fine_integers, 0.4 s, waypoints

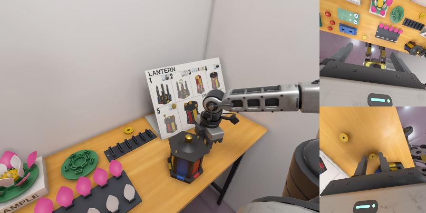R 312 -444 27, 0 0 -100, -92 40 0, 34. L 400 140 469, 0 0 -100, 0 -100 0, 110. Base. Camera 109 -56 482, 65 -52 -55, -63 -78 0
31237,-44354,2706,17240,-26239,-31,3375,40010,14019,46938,31403,10,11,11000,0,0,0

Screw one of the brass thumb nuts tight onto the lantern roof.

31249,-44387,2077,17242,-26232,-21,3375,40015,14022,46936,31402,8,9,11000,-10,2,-1
